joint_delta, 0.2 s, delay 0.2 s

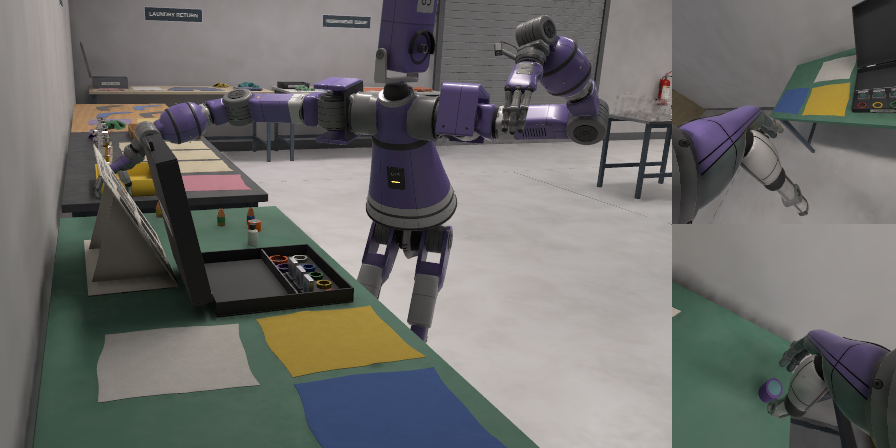R joints 108 92 -105 53 88 -37 26, 335 -791 63, 0 0 -100, 53 -85 0, 54, tips 15 12 124, 24 81 125, 7 81 125, -10 40 66. L joints 40 91 37 121 98 -102 32, 351 364 383, 0 0 -100, -100 0 0, 96, tips 15 12 123, 21 -106 124, 4 -106 125, -13 -107 122. Torso joints 435. Base. Camera 1854 599 556, -88 -38 -27, -41 91 3

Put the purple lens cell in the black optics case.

R464482470482548548497500t500500500i500500500r500500500 L500500500500500500500500 B500500500
